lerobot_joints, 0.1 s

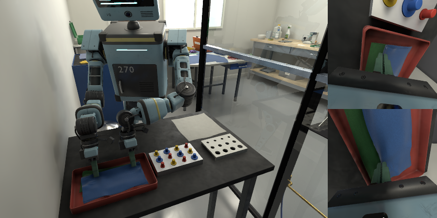R joints 56 -9 -16 56 7 -79 83, 623 -62 29, 30 15 -94, 85 41 34, 2. L joints 74 13 -81 74 42 -84 0, 552 80 31, 30 16 -94, 84 43 34, 2. Torso joints 490. Base. Camera 1185 296 629, -89 -10 -45, -11 99 -2
{"right_j1.pos": 56.1, "right_j2.pos": -9.1, "right_j3.pos": -16.4, "right_j4.pos": 55.9, "right_j5.pos": 7.0, "right_j6.pos": -78.8, "right_j7.pos": 82.8, "right_grip.pos": 2, "left_j1.pos": 74.4, "left_j2.pos": 12.8, "left_j3.pos": -80.9, "left_j4.pos": 74.1, "left_j5.pos": 41.9, "left_j6.pos": -84.0, "left_j7.pos": -0.2, "left_grip.pos": 2, "t1.pos": 490.4, "forward.pos": 0.0, "left.pos": 0.0, "turn_left.pos": 0.0}

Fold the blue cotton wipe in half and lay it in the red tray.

{"right_j1.pos": 56.1, "right_j2.pos": -9.1, "right_j3.pos": -16.4, "right_j4.pos": 55.9, "right_j5.pos": 7.0, "right_j6.pos": -78.8, "right_j7.pos": 82.8, "right_grip.pos": 15, "left_j1.pos": 74.4, "left_j2.pos": 12.8, "left_j3.pos": -80.9, "left_j4.pos": 74.2, "left_j5.pos": 41.9, "left_j6.pos": -84.1, "left_j7.pos": -0.1, "left_grip.pos": 15, "t1.pos": 490.4, "forward.pos": -0.3, "left.pos": -0.1, "turn_left.pos": 0.0}
